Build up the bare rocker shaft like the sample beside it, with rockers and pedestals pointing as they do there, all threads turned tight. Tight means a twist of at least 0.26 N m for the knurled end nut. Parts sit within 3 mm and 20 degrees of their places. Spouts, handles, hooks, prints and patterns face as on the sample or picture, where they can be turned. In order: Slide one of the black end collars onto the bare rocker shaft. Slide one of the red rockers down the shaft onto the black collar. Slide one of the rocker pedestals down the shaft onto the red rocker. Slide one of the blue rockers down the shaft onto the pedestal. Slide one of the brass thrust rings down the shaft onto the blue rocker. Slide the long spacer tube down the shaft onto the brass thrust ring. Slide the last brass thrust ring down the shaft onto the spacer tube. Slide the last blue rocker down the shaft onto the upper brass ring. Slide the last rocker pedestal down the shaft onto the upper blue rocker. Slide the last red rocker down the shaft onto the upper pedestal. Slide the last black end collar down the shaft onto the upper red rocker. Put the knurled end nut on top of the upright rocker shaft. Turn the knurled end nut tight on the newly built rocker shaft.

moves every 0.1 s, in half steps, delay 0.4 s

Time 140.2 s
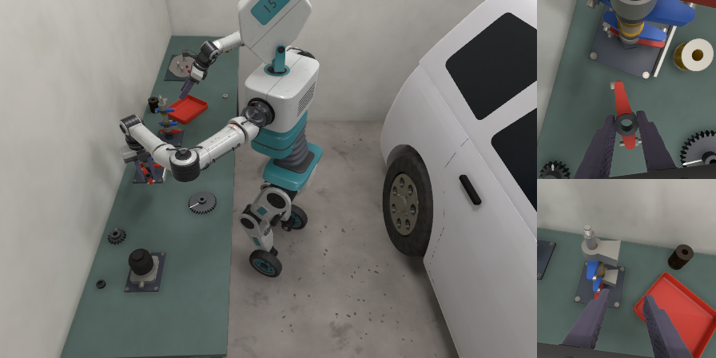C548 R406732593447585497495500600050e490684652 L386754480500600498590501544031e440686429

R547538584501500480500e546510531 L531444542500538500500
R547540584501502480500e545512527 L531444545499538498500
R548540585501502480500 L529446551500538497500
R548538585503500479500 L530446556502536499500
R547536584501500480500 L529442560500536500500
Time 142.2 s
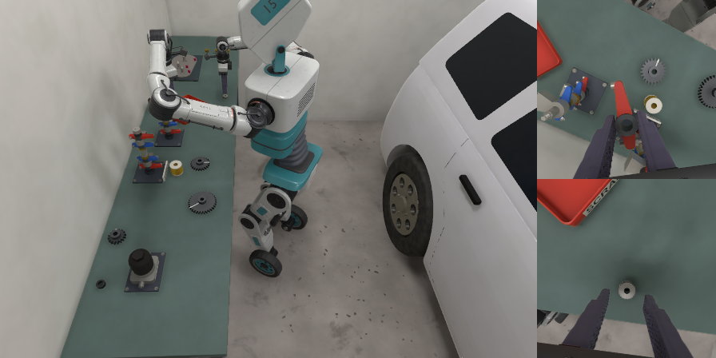C548 R446769663500600500495500600050e520695670 L402707543499600499553500416031e420659473

L456516565500538500500
L458520561500536500500
L466528549501530502500
L475532535501520502500
L486522518501510502500
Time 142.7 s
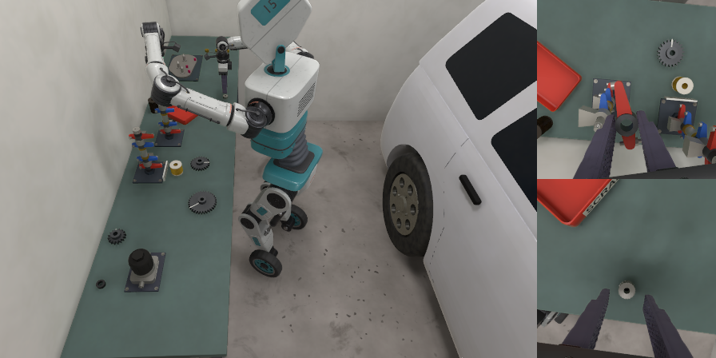C548 R446769663500600500495500600050e520695670 L391709562500600499520499402031e418660494

hold
hold
hold
hold
hold
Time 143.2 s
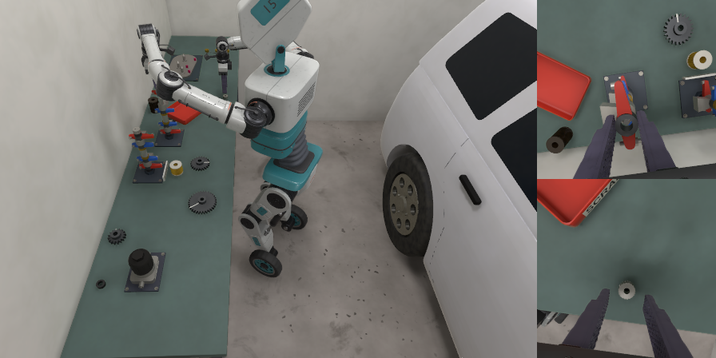C548 R446769663500600500495500600050e520695670 L385716570500600500503500400031e417664504

L493510501
L486522502
L490530501
L498532501
L500538500
L497544500500500500500
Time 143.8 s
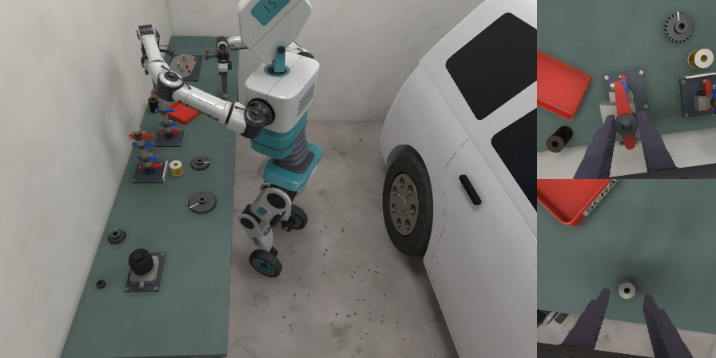C548 R446769663500600500495500600050e520695670 L384718570500600500504500400031e417665504

L498534501
L498518501500500500514
hold
hold
hold
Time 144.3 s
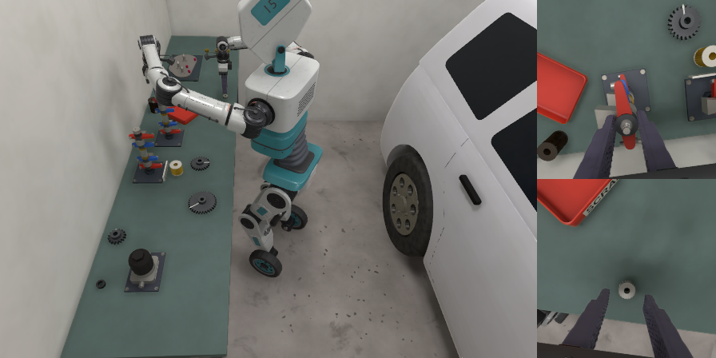C548 R446769663500600500495500600050e520695670 L384728570500600500504500400031e415670503

hold
L500500500
hold
hold
L480480499
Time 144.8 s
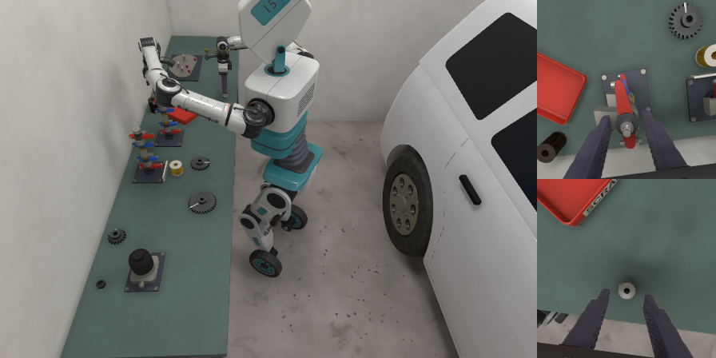C548 R446769663500600500495500600050e520695670 L383729570500600500504500400045e415670503

L463464495500498500500
L459466480500492500500
L467480462500482503505
L495500443500472503500
L527518431500466503500
L543528425500464503500e495498395
L549530425498462501500
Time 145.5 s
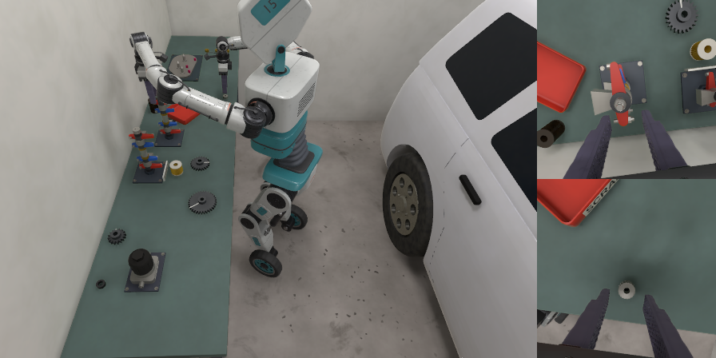C548 R446769663500600500495500600050e520695670 L376722566500600500511500401045e416668504

L550530427498462501500
L552532425498462501500
L553532424498462501500
L552532425497464500500
L550530430497464500500
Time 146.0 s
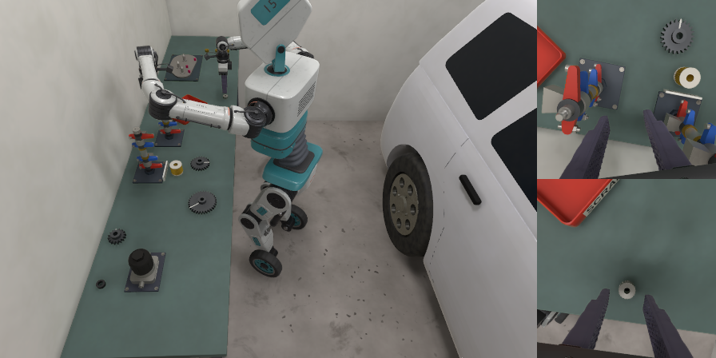C548 R446769663500600500495500600050e520695670 L386729546496600499544501410050e415668477

L547528432497462500500
L542526436497462500500e528510438
L537524439497462500500
L531522444497464500500
L528522447499464498500
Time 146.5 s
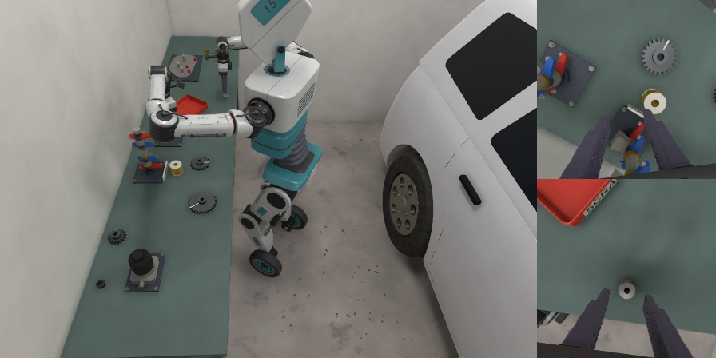C548 R446769663500600500495500600050e520695670 L400738526495600496573501431050e421673455

L526520451499462498500
L521518455497462500500
L516516457497464500500
L514514458497464500500
L511512461497462500500
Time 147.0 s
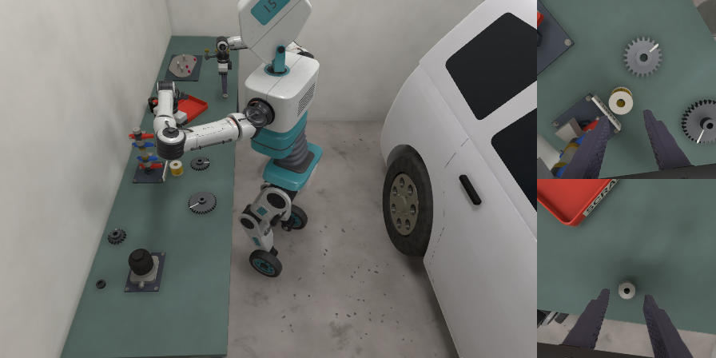C548 R446769663500600500495500600050e520695670 L409744510497600494592500462050e429678442

L507510465500462500500
L504510468500464500500
L502510469499464498500
L500508473497464500500
L496506474497462500500
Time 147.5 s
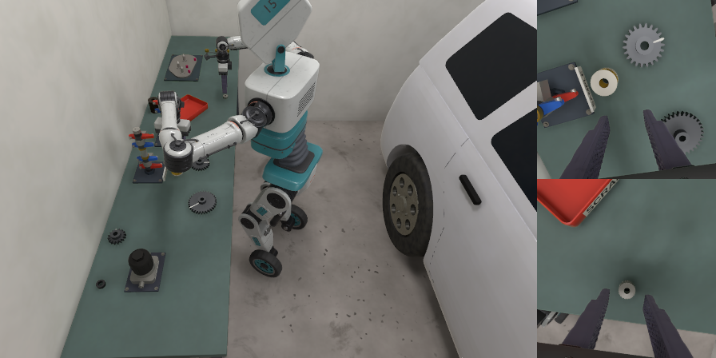C548 R446769663500600500495500600050e520695670 L412748499499600492600500497050e436682433

L494504476500462500500
L493504477500464500500
L490504480500464500500
L487504482500464500500
L485502483500464500500
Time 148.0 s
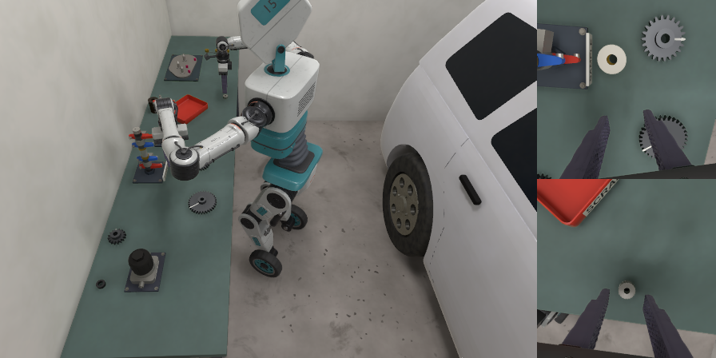C548 R446769663500600500495500600050e520695670 L412750491503600491595500532050e441685429

L485502483497462500500
L484502482498462501500
L483502480501464502500
L482502479501464502500
L482502479501464502500
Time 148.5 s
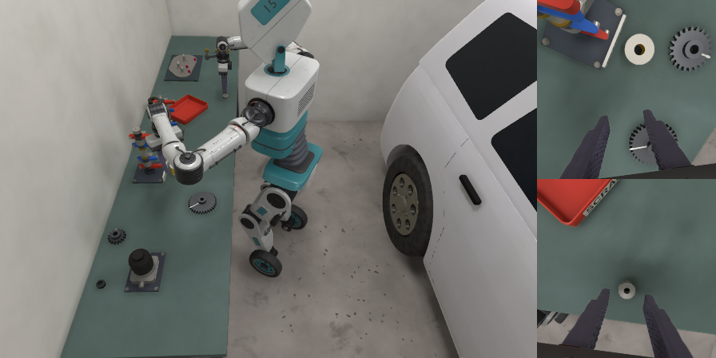C548 R446769663500600500495500600050e520695670 L408751486506600493577500564050e443687427

L480504475503462503500
L481504472501462504500
L479504470501464504500
L478504469501464504500
L477504464501464507500
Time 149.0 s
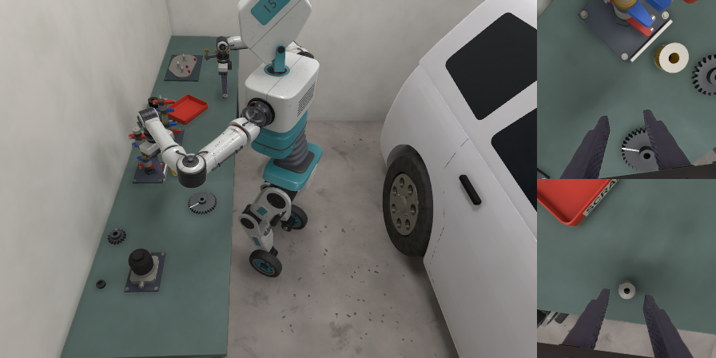C548 R446769663500600500495500600050e520695670 L403752480507600497550499587050e446688425

L477504462501464507500
L477506459499464508500
L476506457501464510500
Re502500499 L475506453501464510500e526518488
L476506449499466511500
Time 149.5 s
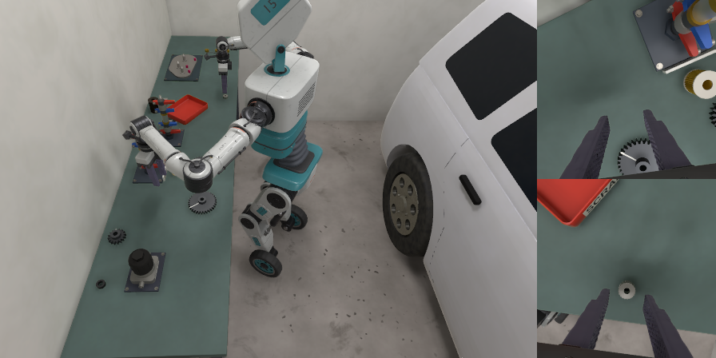C548 R446769663500600500495500600050e520695670 L397753471503600500516500599050e452690421

L474506446498466513500
L473508442495464512500
L471508440495466512500
L471508437496466514500e517510495
L472508434495466515500e517516495
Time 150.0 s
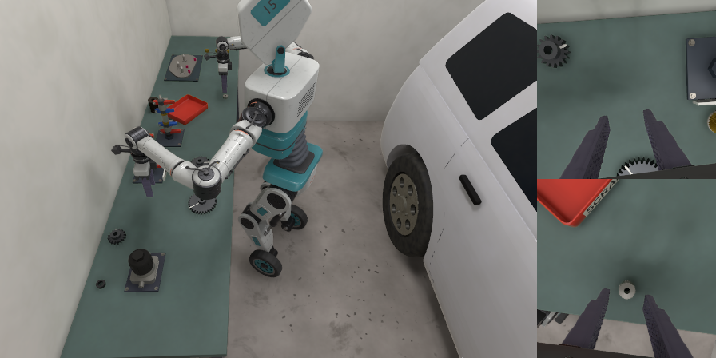C548 R446769663500600500495500600050e520695671 L390754457493600499482499598050e459694418

L472508432492466515500
L474510427489468515500
L472508423489468515500
L471508422489468515500
L473508420486468515500
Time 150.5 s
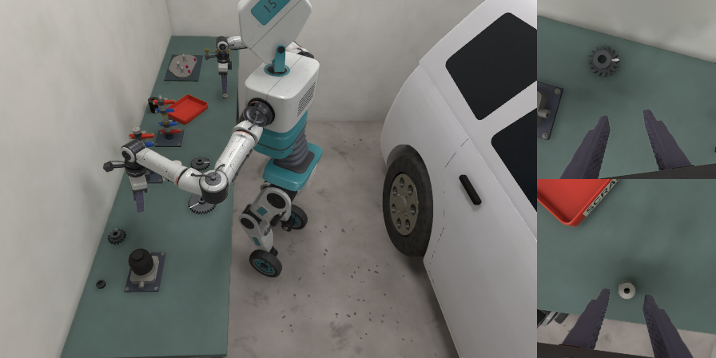C548 R446769663500600500495500600050e520695670 L382757439482598490450500587050e463696417

L474510419485468513500
L474510419485468513500e490498504
L474510419484468512500e484498506
L474510419484468512500e474496510
L476512418482468510500
